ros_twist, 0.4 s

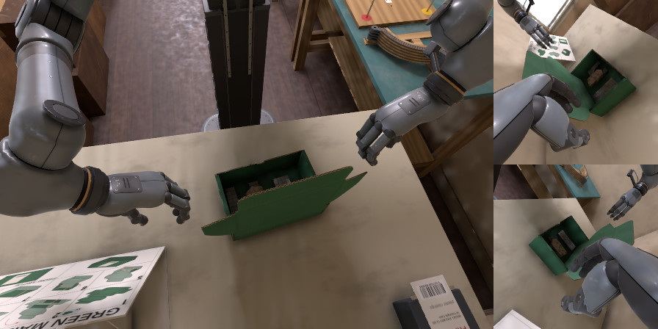R 588 -269 1026, 20 2 -98, -25 97 -3, 43, tips 17 18 124, 26 76 124, 6 77 124, -15 79 121. L 534 184 1027, 19 1 -98, -10 100 -1, 40, tips 17 -20 123, 26 -76 124, 6 -77 124, -15 -79 121. Base. Camera 776 -147 1520, -45 10 -89, 20 98 1

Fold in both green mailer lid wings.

right_twist: {linear: {x: 0.021, y: 0.019, z: 0.006}, angular: {x: 0.10, y: -0.33, z: 0.58}}
right_gripper: {position: 0.047}
right_thumb: {thumb_x: 0.000, thumb_y: 0.000, thumb_z: 0.000}
right_index: {index_x: 0.000, index_y: 0.000, index_z: 0.000}
right_middle: {middle_x: 0.000, middle_y: 0.000, middle_z: 0.000}
right_ring: {ring_x: 0.000, ring_y: 0.000, ring_z: 0.000}
left_twist: {linear: {x: 0.015, y: 0.006, z: -0.001}, angular: {x: -0.03, y: -0.34, z: -0.62}}
left_gripper: {position: 0.047}
left_thumb: {thumb_x: 0.001, thumb_y: 0.005, thumb_z: 0.000}
left_index: {index_x: 0.000, index_y: 0.000, index_z: 0.000}
left_middle: {middle_x: 0.000, middle_y: 0.000, middle_z: 0.000}
left_ring: {ring_x: 0.000, ring_y: 0.000, ring_z: 0.000}
cmd_vel: {linear: {x: 0.000, y: 0.000}, angular: {z: 0.000}}
